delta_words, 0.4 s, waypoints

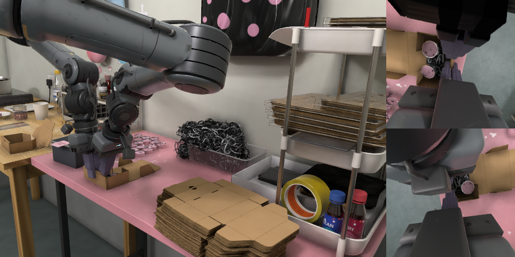R -234 357 843, -31 91 29, 67 0 74, 0. L -273 383 872, 16 98 -11, -67 3 -74, 6. Base. Camera 415, 1 27 96, 100 -3 0

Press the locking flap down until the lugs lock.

R right 1 down 3 tipaway 0 L right 1 away 1 tipaway 0 close 6 B500500500
